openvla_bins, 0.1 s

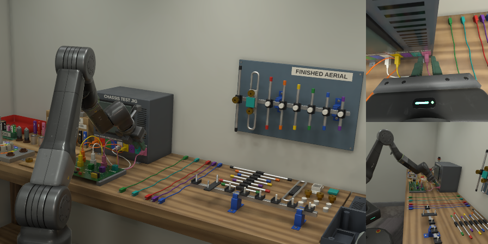R -174 98 1924, 30 59 75, 87 15 -47, 22. Base. Camera 644, 4 -97 -24

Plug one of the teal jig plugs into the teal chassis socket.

130 114 116 128 135 135 50 128 128 128
